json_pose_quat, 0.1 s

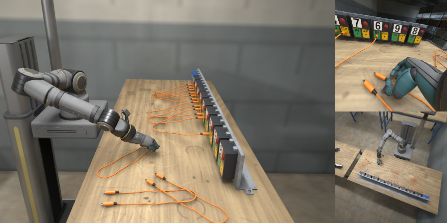R 415 -248 872, 22 53 -82, 90 -42 -3, 5, tips 15 26 90, 15 51 92, 5 36 62. Base. Camera 444 -1153 1422, 3 92 -40, 100 -3 3
{"arm": {"position": [0.415, -0.248, 0.872], "rotation": [0.176, -0.807, -0.507, -0.247], "gripper": 0.005, "thumb": [0.015, 0.026, 0.090], "index": [0.015, 0.051, 0.092], "middle": [0.005, 0.036, 0.062]}, "base": [0.000, 0.000, 0.000]}

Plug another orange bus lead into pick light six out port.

{"arm": {"position": [0.416, -0.244, 0.863], "rotation": [0.175, -0.816, -0.493, -0.246], "thumb": [0.014, 0.025, 0.090], "index": [0.015, 0.051, 0.091], "middle": [0.004, 0.036, 0.063]}}
